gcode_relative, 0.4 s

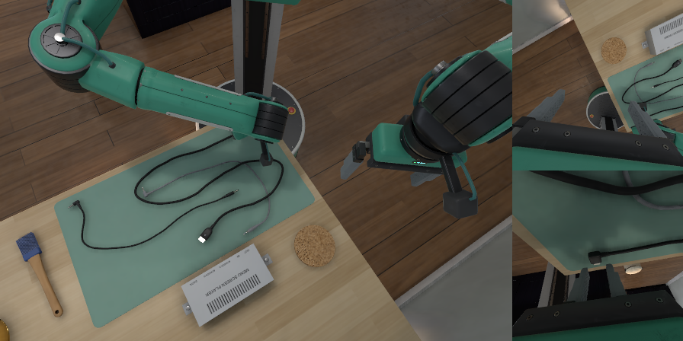R 392 -2 32, -48 -33 -82, 57 -82 0, 30. L 614 261 270, 0 0 -100, 0 -100 0, 110. Camera 808 50 706, -38 0 -93, -9 100 4

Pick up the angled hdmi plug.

T1 G91 G1 X-0.5 Y-0.7 Z-9.1
